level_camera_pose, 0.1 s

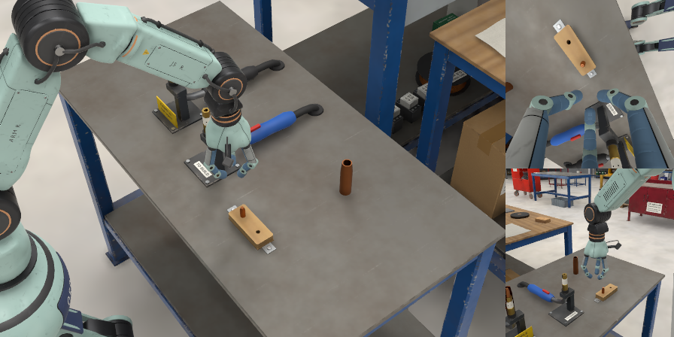R -100 1151 1072, 0 100 1, -88 0 47, 26, tips 0 -21 146, 18 11 146, -18 11 147. Base. Camera 2081, -4 73 68, 100 5 0
R475788518500600501412500547026t500500500i500500500m500500500 B500500500

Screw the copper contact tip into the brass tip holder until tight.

R478794510501600500407501536026
